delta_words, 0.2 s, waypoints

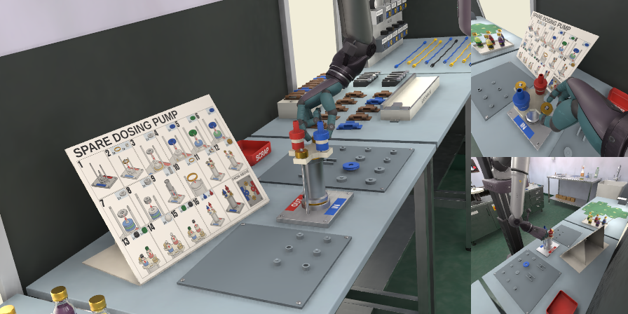R 132 405 1263, -7 88 -47, -99 -1 13, 18, tips 17 22 124, 16 66 125, 7 44 65, -9 41 58, -21 41 52. Base. Camera 1369, -4 32 95, 99 13 0

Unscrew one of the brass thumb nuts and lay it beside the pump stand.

R right 4 near 1 cw 35 tipright 1 close 1t499501500i500503501m500499505r500499504l500499504 B500500500
